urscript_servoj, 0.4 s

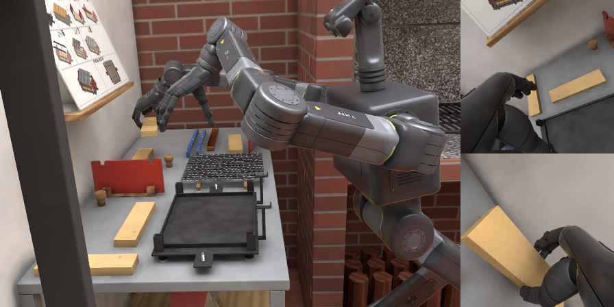R joints 110 60 -93 58 74 -62 -5, 626 -587 973, -1 -34 -94, 100 -1 -1, 50, tips 16 13 125, 25 78 125, 7 78 126, -10 43 56, -22 42 51. L joints 115 13 -69 91 70 -105 72, 504 -16 1107, 0 0 -100, -100 0 0, 96, tips 15 12 123, 21 -106 124, 4 -106 125, -13 -107 122, -28 -104 102. Torso joints 204. Base. Camera 533 1018 1364, -12 -94 -31, -99 14 -5
servoj([1.9165, 1.0558, -1.6203, 1.0201, 1.2885, -1.0812, -0.0953]) # right
rq_move(123) # right
set_thumb([0.016, 0.013, 0.125]) # right
set_index([0.025, 0.078, 0.125]) # right
set_middle([0.007, 0.078, 0.126]) # right
set_ring([-0.010, 0.043, 0.056]) # right
set_little([-0.022, 0.042, 0.051]) # right
servoj([2.0047, 0.2192, -1.2127, 1.5897, 1.2267, -1.8413, 1.2633]) # left
rq_move(0) # left
set_thumb([0.015, 0.012, 0.123]) # left
set_index([0.021, -0.106, 0.124]) # left
set_middle([0.004, -0.106, 0.125]) # left
set_ring([-0.013, -0.107, 0.122]) # left
set_little([-0.028, -0.104, 0.102]) # left
set_torso([0.204])
set_base([0.000, 0.000, 0.0000])

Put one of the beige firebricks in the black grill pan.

servoj([2.0041, 1.0982, -1.6185, 1.3839, 1.3102, -1.1799, -0.0211]) # right
rq_move(161) # right
set_thumb([0.017, 0.049, 0.115]) # right
set_index([0.023, 0.059, 0.121]) # right
set_middle([0.006, 0.060, 0.120]) # right
set_little([-0.021, 0.041, 0.051]) # right
servoj([2.0037, 0.2191, -1.2132, 1.5900, 1.2260, -1.8405, 1.2635]) # left
set_base([0.000, 0.000, 0.0001])
